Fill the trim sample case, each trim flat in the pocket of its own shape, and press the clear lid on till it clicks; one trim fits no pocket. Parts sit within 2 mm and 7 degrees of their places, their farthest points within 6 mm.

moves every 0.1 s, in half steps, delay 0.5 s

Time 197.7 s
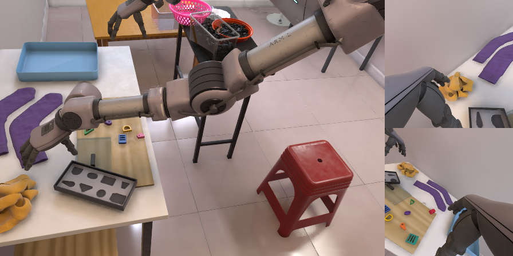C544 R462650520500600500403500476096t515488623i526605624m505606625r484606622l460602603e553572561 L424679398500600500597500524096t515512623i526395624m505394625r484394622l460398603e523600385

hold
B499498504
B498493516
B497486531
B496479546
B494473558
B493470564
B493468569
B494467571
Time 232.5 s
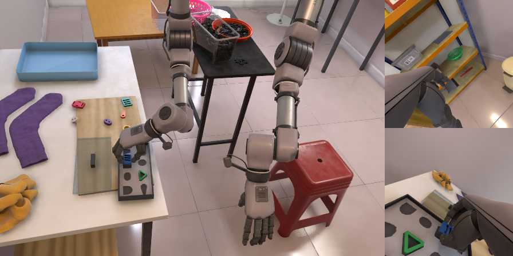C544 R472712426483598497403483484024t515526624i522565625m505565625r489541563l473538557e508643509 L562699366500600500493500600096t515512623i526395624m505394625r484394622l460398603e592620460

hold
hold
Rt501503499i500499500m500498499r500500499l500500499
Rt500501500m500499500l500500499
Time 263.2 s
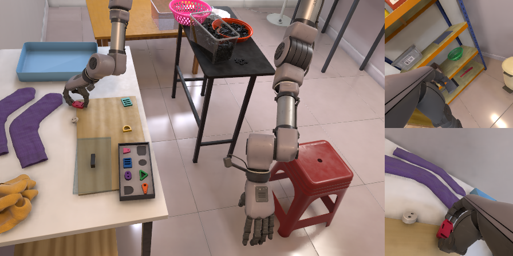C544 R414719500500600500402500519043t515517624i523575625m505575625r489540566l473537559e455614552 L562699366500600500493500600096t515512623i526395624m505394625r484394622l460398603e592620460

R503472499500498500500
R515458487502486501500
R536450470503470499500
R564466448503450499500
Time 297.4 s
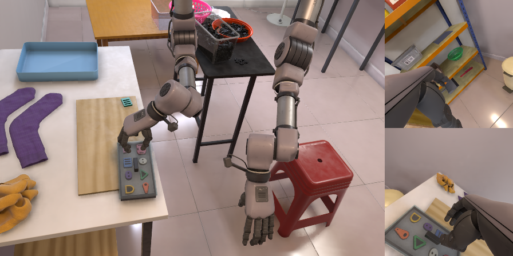C544 R479685422498600500402498481029t515525625i522569626m505568625r489540566l473538559e513643509 L562699366500600500493500600096t515512623i526395624m505394625r484394622l460398603e592620460

hold
hold
hold
hold
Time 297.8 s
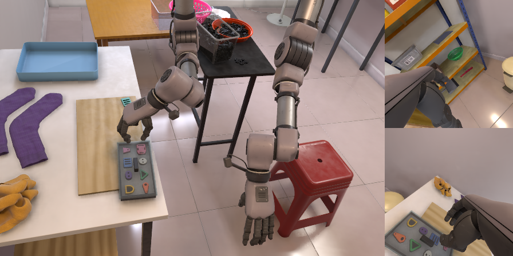C544 R479681422498600500402498481029t515525624i522569626m505568625r489540566l473538559e513643508 L562699366500600500493500600096t515512623i526395624m505394625r484394622l460398603e592620460

hold
hold
hold
hold
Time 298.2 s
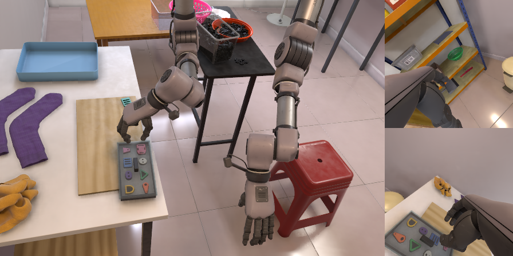C544 R479681422498600500402498481029t515525624i522569626m505568625r489540566l473538559e513643508 L562699366500600500493500600096t515512623i526395624m505394625r484394622l460398603e592620460

hold
hold
hold
hold
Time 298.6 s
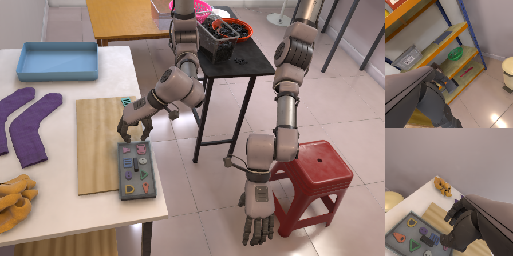C544 R479681422498600500402498481029t515525624i522569626m505568625r489540566l473538559e513643508 L562699366500600500493500600096t515512623i526395624m505394625r484394622l460398603e592620460

done
